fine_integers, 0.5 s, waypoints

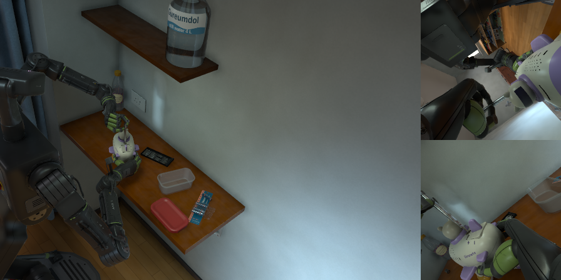R 463 20 81, 44 88 -20, 89 -45 -1, 73, tips 15 3 125, 21 93 125, 4 90 125, -12 85 121, -28 104 102. L 470 18 238, 35 -92 -14, 93 34 9, 0, tips 18 -37 106, 19 -54 107, 7 -46 62, -10 -43 56, -22 -42 51. Base. Camera -292 -1062 1271, 61 49 -62, 71 -70 14
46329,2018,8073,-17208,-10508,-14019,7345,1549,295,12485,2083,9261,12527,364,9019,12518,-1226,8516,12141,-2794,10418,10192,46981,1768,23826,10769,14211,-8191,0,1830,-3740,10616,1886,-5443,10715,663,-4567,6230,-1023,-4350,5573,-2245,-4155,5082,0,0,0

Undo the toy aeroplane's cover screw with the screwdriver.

46317,2008,8081,-17202,-10528,-14033,5844,1948,5752,11182,2074,5683,12121,468,7078,12203,-1230,8496,12140,-2808,10479,10131,47119,1710,22919,10041,14650,-7708,47,1870,-4942,10096,2289,-3938,9506,663,-4540,6195,-1030,-4356,5570,-2191,-4200,5081,3,5,0
